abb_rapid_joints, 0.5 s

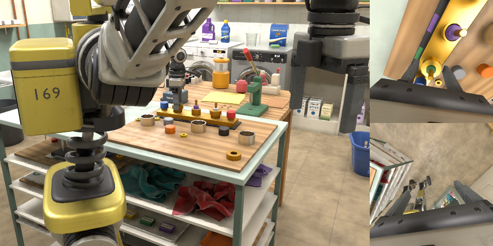R joints -9 124 21 117 -55 83 -146, 342 -317 314, 0 0 -100, 0 -100 0, 110. L joints 67 80 -82 73 90 -75 -37, 388 568 68, 0 0 -100, -49 -87 0, 59. Torso joints 483. Base. Camera -26 -730 482, 31 89 -34, 95 -33 0
T_ROB_R: MoveAbsJ [-8.7,124.0,21.3,117.2,-55.5,83.4,-145.7], vmax, fine, tool0;
T_ROB_R: g_MoveTo 110.0;
T_ROB_L: MoveAbsJ [66.7,80.4,-81.8,73.5,90.4,-74.8,-36.6], vmax, fine, tool0;
T_ROB_L: g_MoveTo 58.8;
Set_torso [483.1];
Set_base [0.0,0.0,0.0];

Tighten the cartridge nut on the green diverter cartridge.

T_ROB_L: MoveAbsJ [70.6,80.5,-86.5,73.5,91.3,-74.0,23.4], vmax, fine, tool0;
Set_base [-0.2,0.1,0.0];
